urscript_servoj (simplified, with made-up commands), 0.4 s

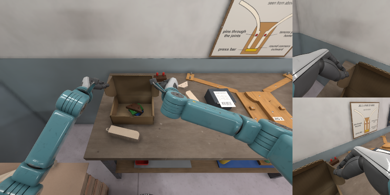R joints 56 25 -72 108 -6 -83 139, 580 -58 980, 62 50 -60, 65 -75 5, 0, tips 20 34 125, 17 52 126, 7 45 63. L joints 22 22 -19 115 -3 -65 94, 582 198 981, 61 -51 -60, -67 -74 -6, 0, tips 20 -35 125, 16 -53 126, 7 -45 63. Torso joints 329. Base. Head 0 48. Camera 139 0 1383, 67 0 -74, 0 -100 0
right: servoj([0.9827, 0.4342, -1.2527, 1.8763, -0.1069, -1.4495, 2.4309])
right: rq_move(255)
right: set_thumb([0.020, 0.034, 0.125])
right: set_index([0.017, 0.052, 0.126])
right: set_middle([0.007, 0.045, 0.063])
left: servoj([0.3775, 0.3791, -0.3390, 2.0139, -0.0524, -1.1271, 1.6396])
left: rq_move(255)
left: set_thumb([0.020, -0.035, 0.125])
left: set_index([0.016, -0.053, 0.126])
left: set_middle([0.007, -0.045, 0.063])
set_torso([0.329])
set_base([0.000, 0.000, 0.0000])
set_head([0.0025, 0.8378])

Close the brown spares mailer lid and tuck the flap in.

right: servoj([1.0872, 0.5934, -1.3245, 1.9257, -0.0688, -1.2992, 2.2423])
right: rq_move(197)
right: set_thumb([0.016, 0.020, 0.125])
right: set_index([0.015, 0.074, 0.127])
right: set_middle([0.007, 0.044, 0.068])
left: servoj([0.4428, 0.5905, -0.3695, 1.9781, 0.1131, -0.9730, 1.4668])
left: rq_move(199)
left: set_thumb([0.016, -0.022, 0.124])
left: set_index([0.016, -0.072, 0.125])
left: set_middle([0.007, -0.044, 0.068])
